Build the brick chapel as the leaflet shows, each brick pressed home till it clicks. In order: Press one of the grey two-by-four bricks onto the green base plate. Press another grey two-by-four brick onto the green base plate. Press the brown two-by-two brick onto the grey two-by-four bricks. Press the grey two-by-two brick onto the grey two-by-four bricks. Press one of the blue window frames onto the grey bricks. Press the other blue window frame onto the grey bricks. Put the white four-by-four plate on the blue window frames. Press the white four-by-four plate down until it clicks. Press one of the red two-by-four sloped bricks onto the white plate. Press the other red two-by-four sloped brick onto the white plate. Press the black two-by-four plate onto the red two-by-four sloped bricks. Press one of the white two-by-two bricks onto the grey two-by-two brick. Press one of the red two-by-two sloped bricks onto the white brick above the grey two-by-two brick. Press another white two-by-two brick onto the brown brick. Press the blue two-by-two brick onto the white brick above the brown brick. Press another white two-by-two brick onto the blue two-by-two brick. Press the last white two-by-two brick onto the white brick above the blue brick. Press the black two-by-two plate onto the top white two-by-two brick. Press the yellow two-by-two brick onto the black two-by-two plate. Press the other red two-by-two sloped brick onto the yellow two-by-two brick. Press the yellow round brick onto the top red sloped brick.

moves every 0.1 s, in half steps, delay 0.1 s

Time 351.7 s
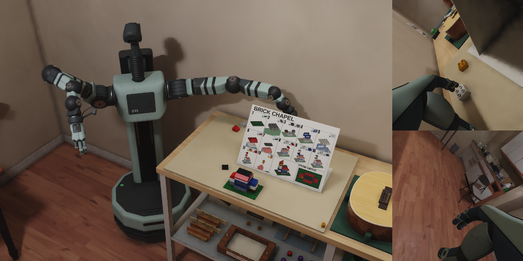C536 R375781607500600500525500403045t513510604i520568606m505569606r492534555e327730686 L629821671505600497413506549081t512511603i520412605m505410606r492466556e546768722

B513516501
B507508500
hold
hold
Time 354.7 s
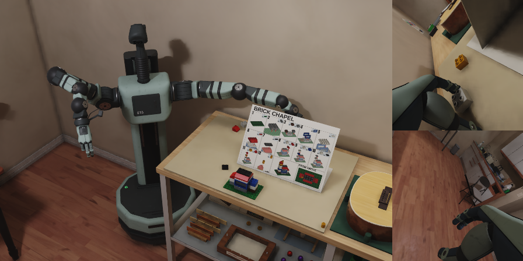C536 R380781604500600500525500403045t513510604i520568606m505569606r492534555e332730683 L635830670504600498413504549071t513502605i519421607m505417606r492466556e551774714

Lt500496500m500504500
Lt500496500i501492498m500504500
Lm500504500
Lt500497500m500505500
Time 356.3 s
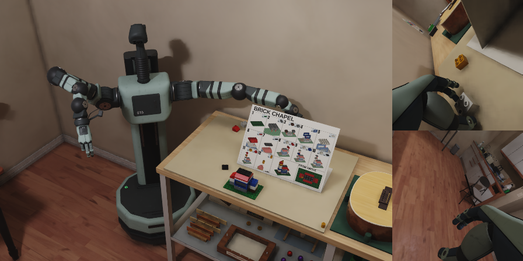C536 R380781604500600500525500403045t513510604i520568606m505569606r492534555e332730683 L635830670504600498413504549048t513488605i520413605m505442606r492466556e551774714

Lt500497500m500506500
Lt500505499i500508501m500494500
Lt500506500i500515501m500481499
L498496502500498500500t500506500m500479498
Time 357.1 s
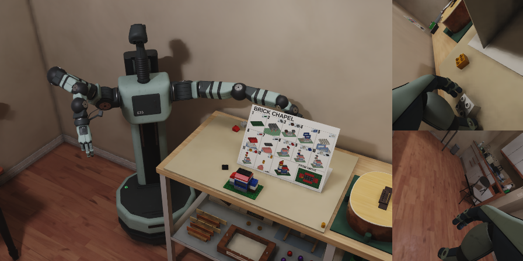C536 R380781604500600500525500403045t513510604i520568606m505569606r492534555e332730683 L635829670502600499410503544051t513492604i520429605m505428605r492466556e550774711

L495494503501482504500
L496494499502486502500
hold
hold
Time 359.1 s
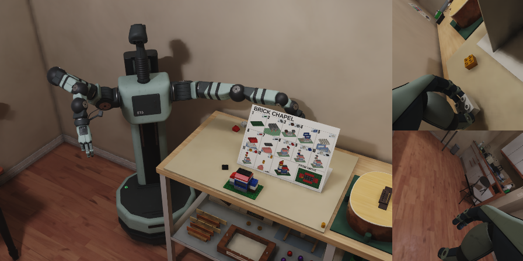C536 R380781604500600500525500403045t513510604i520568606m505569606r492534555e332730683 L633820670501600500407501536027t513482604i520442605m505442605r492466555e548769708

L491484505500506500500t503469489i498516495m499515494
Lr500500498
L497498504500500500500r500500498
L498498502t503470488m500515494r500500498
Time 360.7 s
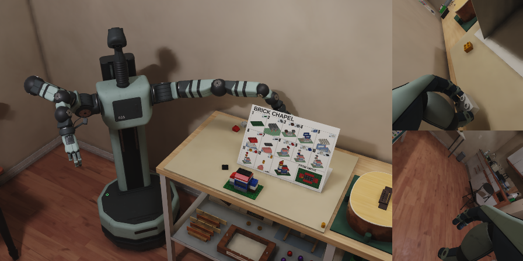C536 R367781585500600500539500408045t513510604i520568606m505569606r492534555e306730652 L607818688500600500403500525026t513480604i520442605m505442605r492464547e515767714

B514434540
B514434540
B513436539
B511439536
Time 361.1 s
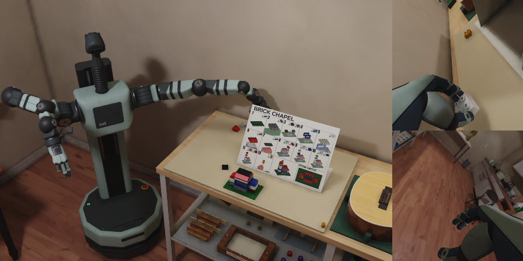C536 R359781567500600500550500414045t513510604i520568606m505569606r492534555e290730627 L585818700500600500401500513026t513480604i520442605m505442605r492464547e490767714

B510444533
B510449531
B509456527
B507464522
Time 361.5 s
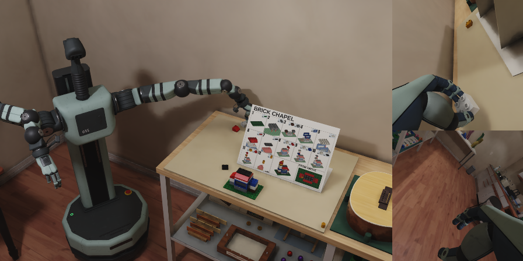C536 R354781553500600500559500419045t513510604i520568606m505569606r492534555e280730606 L565817707500600500400500503026t513480604i520442605m505442605r492464547e471767712

B505472517
B503481511
B501491506
hold
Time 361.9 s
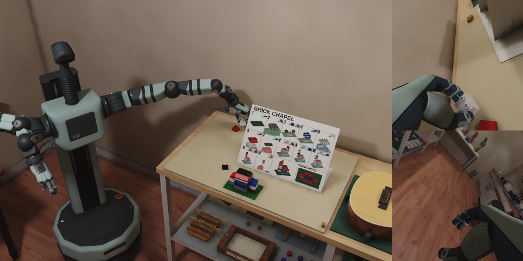C536 R352781545500600500563500422045t513510604i520568606m505569606r492534555e277730598 L556817710500600500400500498026t513480604i520442605m505442605r492464547e463767711

hold
hold
hold
hold
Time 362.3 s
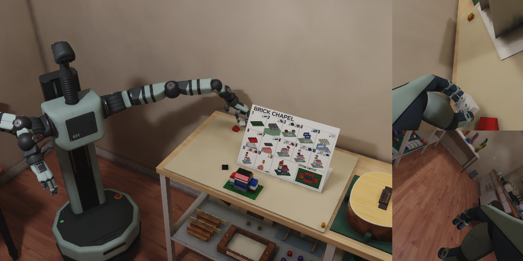C536 R353781546500600500563500422045t513510604i520568606m505569606r492534555e277730598 L556818711500600500400500498026t513480604i520442605m505442605r492464547e464767711

hold
hold
hold
L496496501
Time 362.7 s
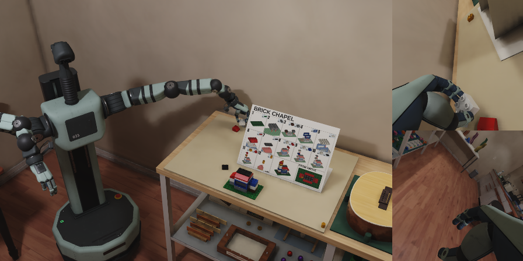C536 R353781546500600500563500422045t513510604i520568606m505569606r492534555e277730598 L556818710500600500400500498026t513480604i520442605m505442605r492464547e464767711

R496490499e502490498 L496488499e500492498
R496476499e502476498 L496474499e501478496
R496462501e502464498 L496460499e501464496
R498452502e504456501 L496450501e501458494
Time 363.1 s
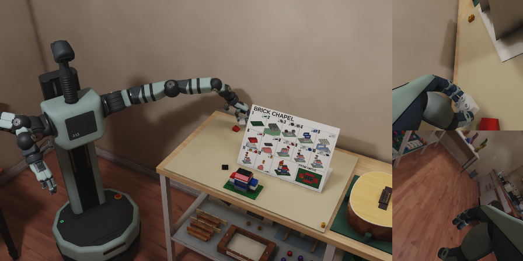C536 R353779546500600500563500422045t513510604i520568606m505569606r492534555e277728598 L556815710500600500400500498026t513480604i520442605m505442605r492464547e464765711

R498446502e506454503 L496444501e500456490
R496452499e504458501 L496452501e501462492
R496460499e504460499 L496460501e501464496
R498464502e503460496 L496460501e500462500
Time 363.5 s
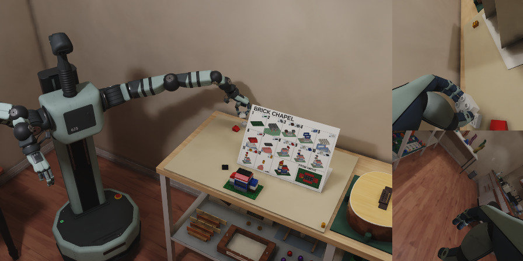C536 R353767546500600500563500422045t513510604i520568606m505569606r492534555e277716599 L556803710500600500400500498026t513480604i520442605m505442605r492464547e464753710

R498460502e502460498 L496458501e500460498
R496460501e502460498 L496458499e500462498
R496460501e502460498 L496458499e500460498
R498466502e503462496 L496464501e500462502
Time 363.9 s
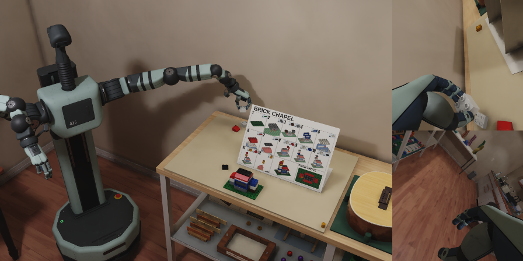C536 R353758546500600500563500422045t513510604i520568606m505569606r492534555e277707599 L556794710500600500400500498026t513480604i520442605m505442605r492464547e464744710

R498478500e501470494 L496474501e501470506
hold
hold
hold
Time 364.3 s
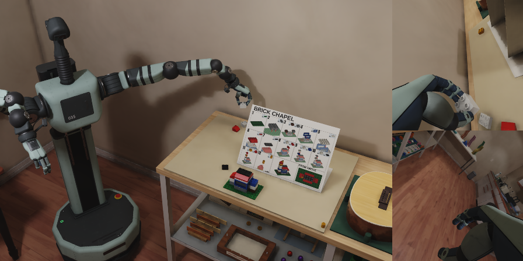C536 R353754546500600500563500422045t513510604i520568606m505569606r492534555e277703598 L556791710500600500400500498026t513480604i520442605m505442605r492464547e464740711

hold
R496496501
L491496495
L479492477
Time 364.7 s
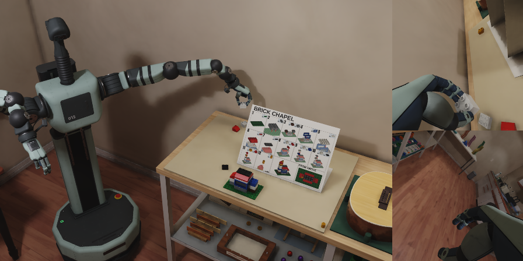C536 R353754546500600500563500422045t513510604i520568606m505569606r492534555e277703598 L556790710500600500400500498026t513480604i520442605m505442605r492464547e463740712

L466482455
L452472430
L442468416
L439468410500498500500
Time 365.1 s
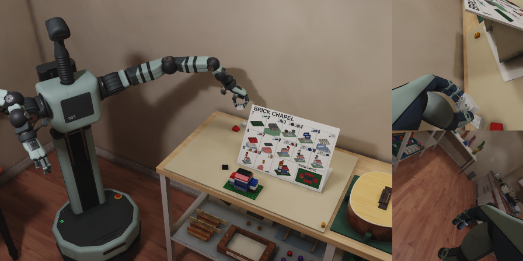C536 R353754546500600500563500422045t513510604i520568606m505569606r492534555e277703598 L549786698501600500400501498026t513480604i520442605m505442605r492464547e461735721

L441468410
L441468410
L438468414498500500500
L434468415e491458466
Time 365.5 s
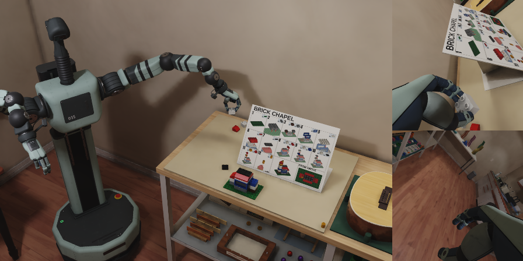C536 R353754546500600500563500422045t513510604i520568606m505569606r492534555e277703598 L536780678501600500400501497026t513480604i520442605m505442605r492464547e460730718

L431466419e484444457
L427466422e479438452
L424468424498498502500e473438449
L422466428e465436448
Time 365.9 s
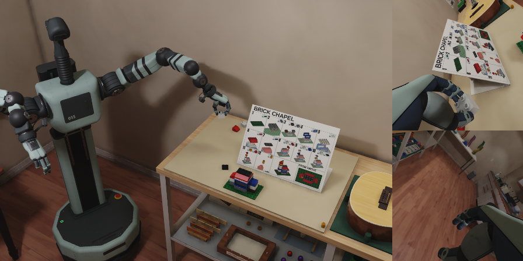C536 R353754546500600500563500422045t513510604i520568606m505569606r492534555e277703598 L521773660501600500400501497026t513480604i520442605m505442605r492464547e455717709

L421466432e458436445
L419466435e452438444
L417468435500498500500e444442441
L416468437e438446440
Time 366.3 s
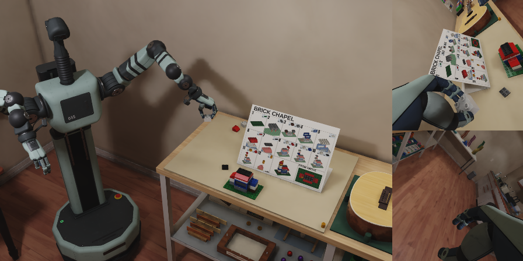C536 R353754546500600500563500422045t513510604i520568606m505569606r492534555e277703598 L503766644500600499400500496026t513480604i520442605m505442605r492464547e445703697

L414466439e436452444
L412466442498500500500e435458450
L409468448e440468457
L406468452498498502500e436472458
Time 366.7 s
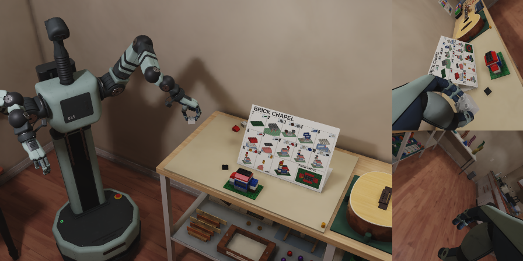C536 R352754546500600500563500422045t513510604i520568606m505569606r492534555e277703598 L484759631501600499400501495026t513480604i520442605m505442605r492464547e430694687

L406468456e433476462
L403468459e430478465
L400470463500500500500e424480466
L402470465e426486469
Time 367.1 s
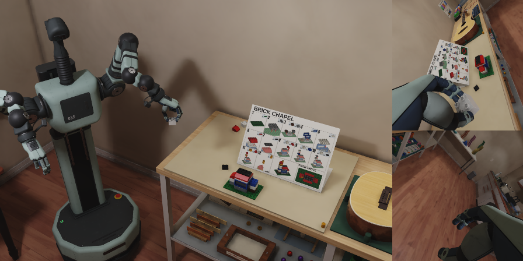C536 R352754546500600500563500422045t513510604i520568606m505569606r492534555e277703598 L463753620501600498400500494026t513480604i520442605m505442605r492464547e414688680

L402468465
L402470465e424496470
L408472466500498502500e422500470
L429478475e439504475
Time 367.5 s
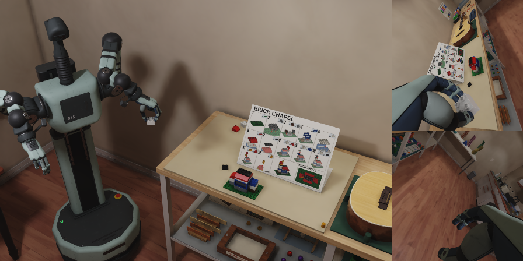C536 R352754546500600500563500422045t513510604i520568606m505569606r492534555e277703598 L441746612501600499400501493026t513480604i520442605m505442605r492464547e397687674

L454484485e464506484
L479492495498500500500
hold
hold
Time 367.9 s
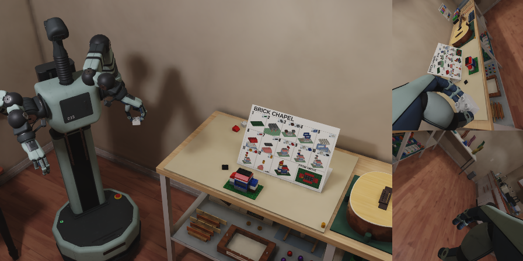C536 R352754545500600500563500422045t513510604i520568606m505569606r492534555e277703598 L432744608501600498400501492026t513480604i520442605m505442605r492464547e392687672

hold
hold
hold
L503500505
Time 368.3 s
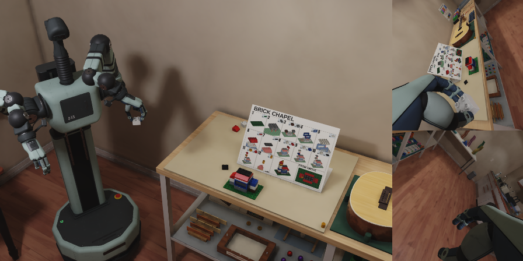C536 R352754545500600500563500422045t513510604i520568606m505569606r492534555e277703598 L432744608501600498400500492026t513480604i520442605m505442605r492464547e392687672

R501498504 L505500507
hold
hold
hold
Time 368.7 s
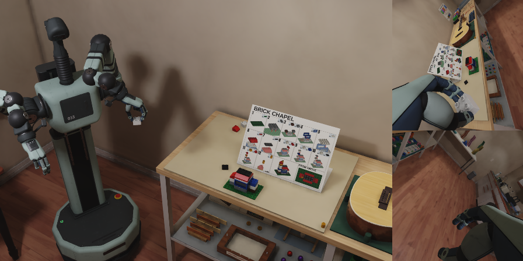C536 R352754546500600500563500422045t513510604i520568606m505569606r492534555e277703598 L433744609501600498400500492026t513480604i520442605m505442605r492464547e393687673

hold
B501500501
B505498504
B509496508
B514494512
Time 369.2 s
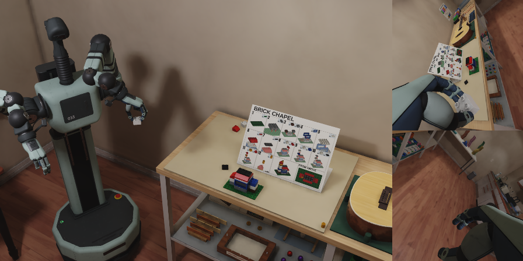C536 R354754545500600500563500423045t513510604i520568606m505569606r492534555e279703595 L434744609501600498400501492026t513480604i520442605m505442605r492464547e393687671

B519493516
B524491519
B528489522
B531488526
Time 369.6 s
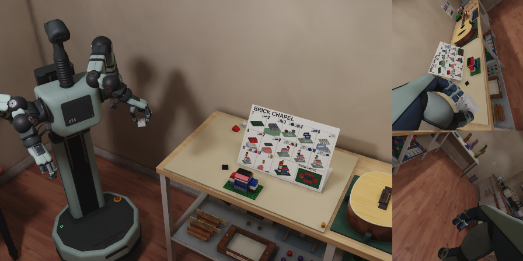C536 R363754536500600500567500426045t513510604i520568606m505569606r492534555e287703581 L440744604501600498401500486026t513480604i520442605m505442605r492464547e397687663

B535487530
B539485533
B542484535
B546483538
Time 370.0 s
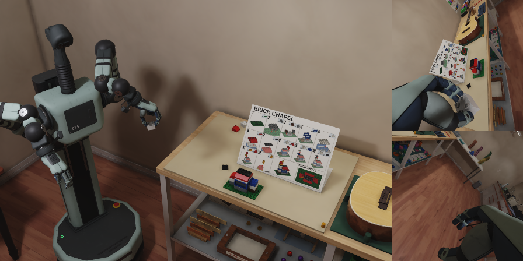C536 R382754522500600500574500433045t513510604i520568606m505569606r492534555e302703559 L452744597501600498403500477026t513480604i520442605m505442605r492464547e404687652

B549483541
B552482543
Lm499514495 B553481544
B555480546
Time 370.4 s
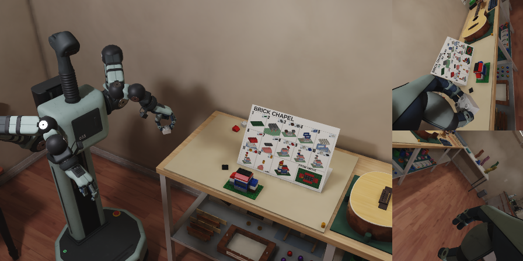C536 R410754507500600500582500443045t513510604i520568606m505569606r492534555e327703532 L469744590501600498406500465026t513480604i520442605m505442605r492464547e415687638

B557480547
B558479548
B560478550
B559479549
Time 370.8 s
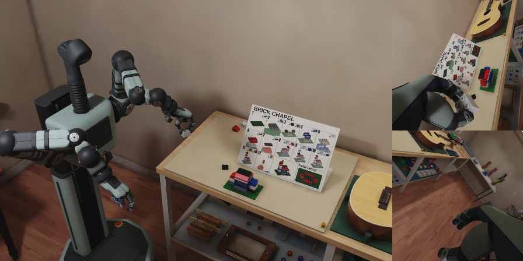C536 R443754493500600500590500456045t513510604i520568606m505569606r492534555e357703506 L490744584501600498413500451026t513480604i520442605m504442605r492464547e429687624

B560479550
B559479550
B560479550
B558479548
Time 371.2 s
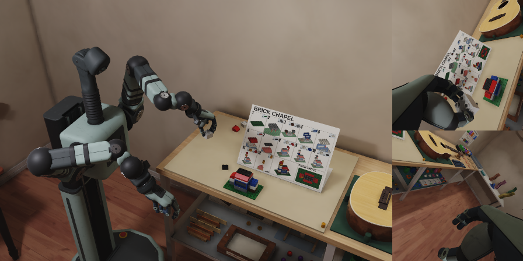C536 R480754485500600500595500470045t513510604i520568606m505569606r492534555e393703485 L512744582502600499421500438026t513480604i520442605m504442605r492464547e446687612

B556480546
B553481544
B551481543
B550482541
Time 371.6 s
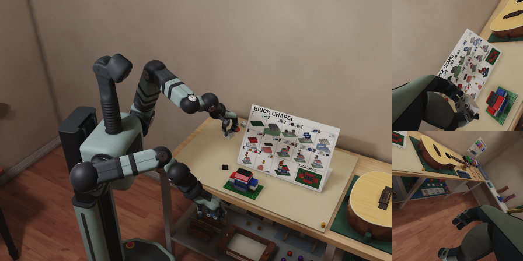C536 R515754482500600500599500484045t513510604i520568606m505569606r492534555e428703470 L533744583502600499431500428026t513480604i520442605m504442605r492464547e462687603

B547483538
B543484536
B540485534
B537486531
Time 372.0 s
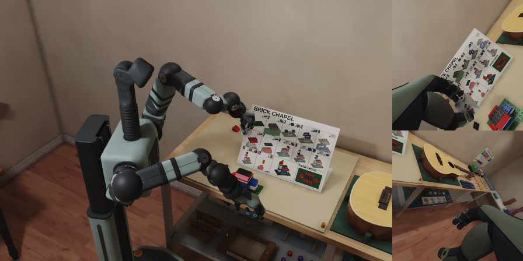C536 R541754483500600500600500494045t513510604i520568606m505569606r492534555e451703463 L548744585502600499439500421026t513480604i520442605m504442605r492464547e473687599

B532488527
B529489524
B524491521
B520492517
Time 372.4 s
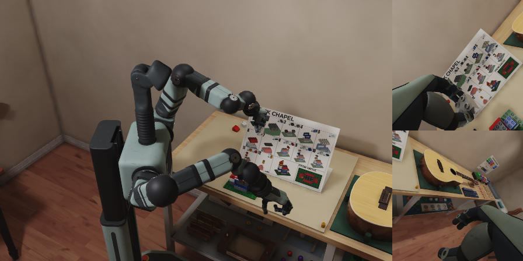C536 R563754487500600500600500504045t513510604i520568606m505569606r492534555e478703457 L561744589502600499446500416026t513480604i520442605m504442605r492464547e486687595

B515494512
B511496509
B506498505
hold
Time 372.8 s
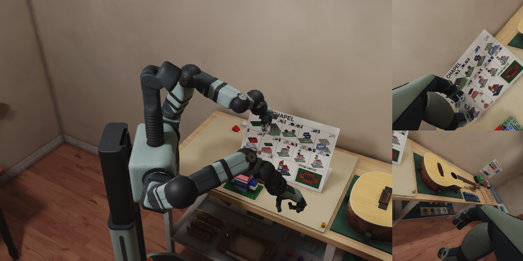C536 R572754488500600500600500507045t513510604i520568606m505569606r492534555e486703456 L566744591502600499449500414026t513480604i520442605m504442605r492464547e490687594

hold
hold
hold
hold
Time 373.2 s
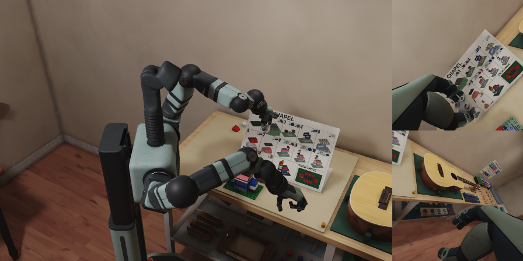C536 R571754489500600500600500507045t513510604i520568606m505569606r492534555e486703456 L565744591502600499449501414026t513480604i520442605m504442605r492464547e490687594

hold
hold
hold
L494524501
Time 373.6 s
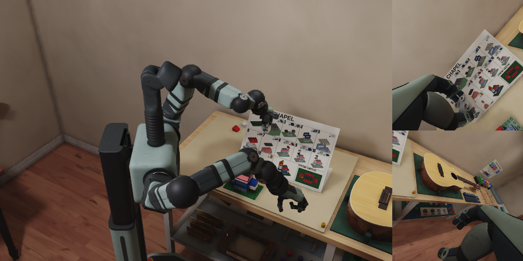C536 R572754488500600500600500507045t513510604i520568606m505569606r492534555e486703456 L566744591502600499449500414026t513480604i520442605m504442605r492464547e491687594

L494554501
L492580501500502500500
L490596499
L488602498
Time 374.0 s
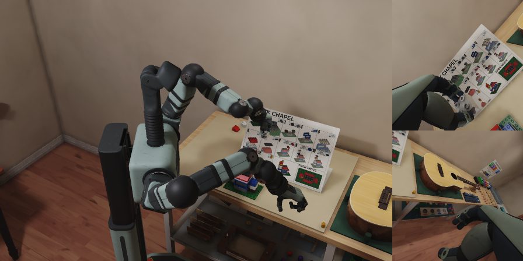C536 R572754488500600500600500507045t513510604i520568606m505569606r492534555e486703457 L564758590502600500449501414026t513480604i520442605m504442605r492464547e496689599

L488604498498502500500
L488604496
L488604498500502498500
L488604498
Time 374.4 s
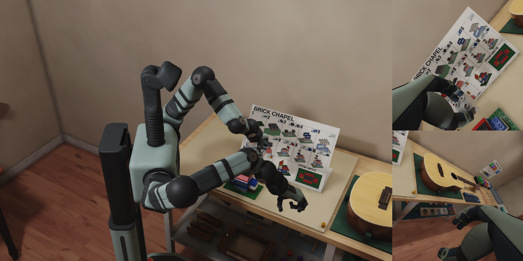C536 R572754489500600500600500507045t513510604i520568606m505569606r492534555e486703456 L562781589502600499448500414026t513480604i520442605m504442605r492464547e507695599

L488600500500502500500
L487588504
L487570506
L487550506
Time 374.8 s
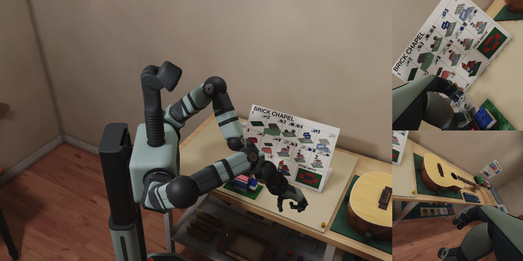C536 R572754488500600500600500507045t513510604i520568606m505569606r492534555e486703456 L560802589502600500447501415026t513480604i520442605m504442605r492464547e516704596

L489532506
L493516505
hold
Lt502471489i499517494
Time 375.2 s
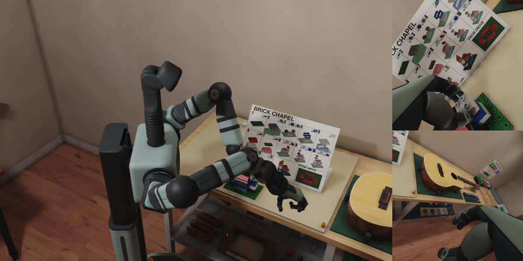C536 R572754488500600500600500507045t513510604i520568606m505569606r492534555e486703456 L559809590502600500447501415026t513480604i520442605m504442605r492464547e518707595

hold
hold
L499504506500502502500
L499512510499502504500t503470489i498515495
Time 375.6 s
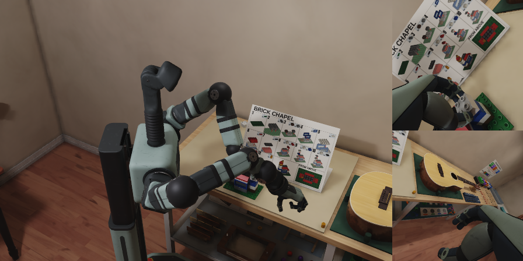C536 R572754488500600500600500507045t513510604i520568606m505569606r492534555e486703456 L559809590502600500447501415026t512481604i521443605m505442605r492464547e519707595

L496514512
L493512509
L493508507500502500500
L495506503
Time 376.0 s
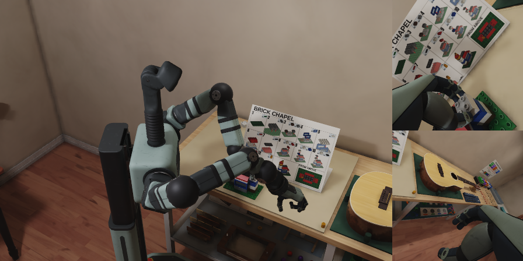C536 R572754489500600500600500507045t513510604i520568606m505569606r492534555e486703456 L558812592500600499446500416026t511481604i522443605m505442605r492464547e520708596

L498506502
L498506502t505470489i497515495
hold
hold
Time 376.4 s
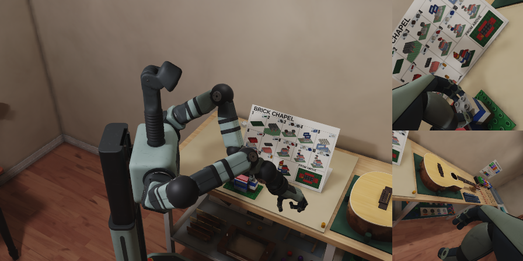C536 R572754488500600500600500507045t513510604i520568606m505569606r492534555e486703456 L558813592500600500446500416026t512481604i521443605m505442605r492464547e520709596

L498498502
L500494502
L498494502498492498500
L495496503496486497500
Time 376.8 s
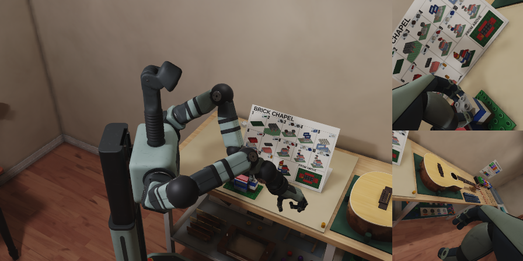C536 R572754489500600500600500507045t513510604i520568606m505569606r492534555e486703456 L558812592500600500446500416026t512481604i521443605m505442605r492464547e520709596

L495500503498490498500
L497502504
L497504504
L498504502
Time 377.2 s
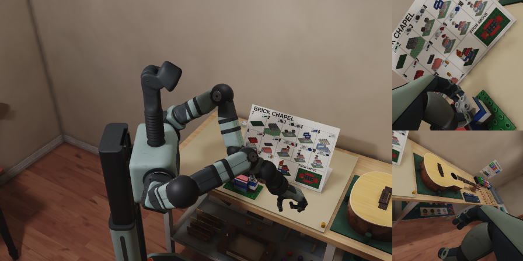C536 R572754488500600500600500507045t513510604i520568606m505569606r492534555e486703456 L558812592502600499452500413026t512481604i521443605m505442605r492464547e520709596

hold
L498502502
hold
hold
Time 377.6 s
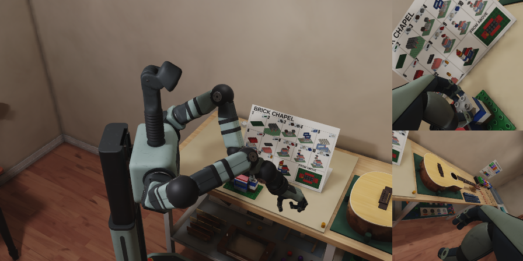C536 R572754488500600500600500507045t513510604i520568606m505569606r492534555e486703456 L558813592502600499452500412026t513481604i521443605m505442605r492464547e521709596

L498498502t505470489i497516495
L498496502
L498494502500504500500
L496494501500506500500
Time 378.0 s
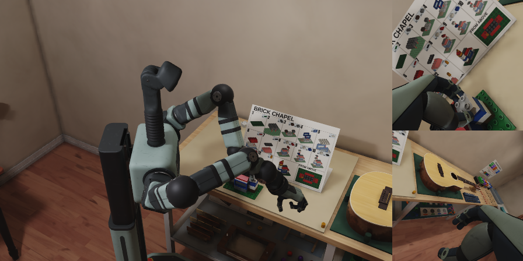C536 R572754488500600500600500507045t513510604i520568606m505569606r492534555e486703456 L558812592501600499451500413026t514481604i520443605m505443605r492464547e520709596

L496498501
L498502502
L498506502
L498506502
